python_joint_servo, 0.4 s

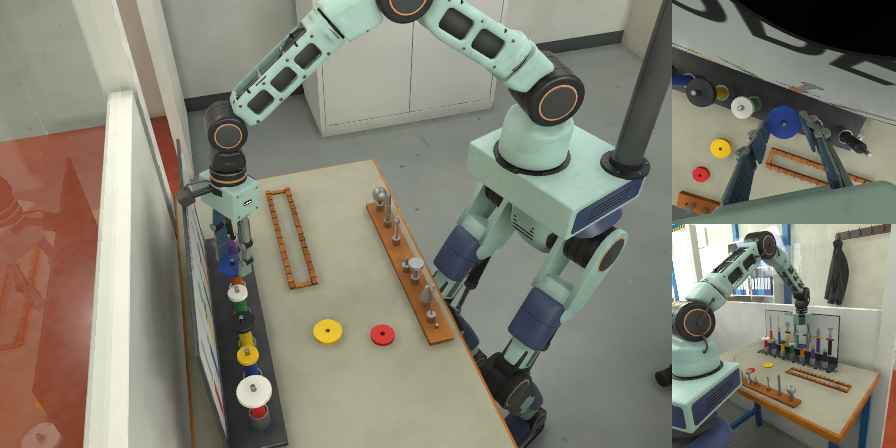R joints 23 47 6 80 -1 46 -33, 621 -184 122, 13 3 -99, 25 -97 1, 52. Torso joints 335. Base. Camera 891 630 946, -39 -63 -67, -83 56 -4
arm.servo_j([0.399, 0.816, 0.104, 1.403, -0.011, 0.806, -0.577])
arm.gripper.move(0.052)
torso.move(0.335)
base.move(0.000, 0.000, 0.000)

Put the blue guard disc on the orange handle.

arm.servo_j([0.399, 0.816, 0.104, 1.404, -0.011, 0.805, -0.577])
arm.gripper.move(0.067)
